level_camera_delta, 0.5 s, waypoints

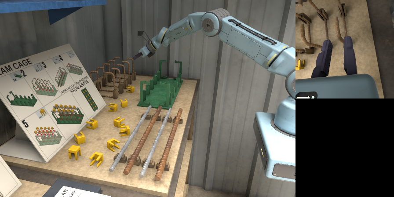R -58 314 1341, -78 58 24, 27 -5 96, 23. Base. Camera 468, 0 39 92, 100 0 0

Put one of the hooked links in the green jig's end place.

R462519505501499501500
